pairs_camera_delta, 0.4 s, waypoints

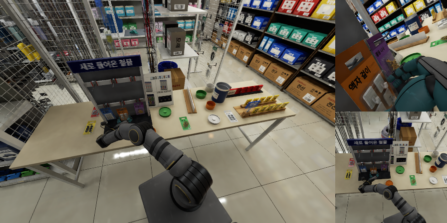R -307 41 831, -24 -52 82, 97 -18 18, 55, tips 12 4 105, 17 71 105, 4 72 105. Base. Camera 764, 0 -68 -73

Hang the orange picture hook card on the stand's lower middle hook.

position x=-6 y=-20 z=+25 rotation rx=+0.1 ry=-0.1 rz=-0.1 grip=-15 thumb thumb_x=+1 thumb_y=+15 thumb_z=-1 index index_x=+1 index_y=-10 index_z=+0 middle middle_x=+0 middle_y=-4 middle_z=-1 | base forward=+0 left=+0 turn_left=+0.0
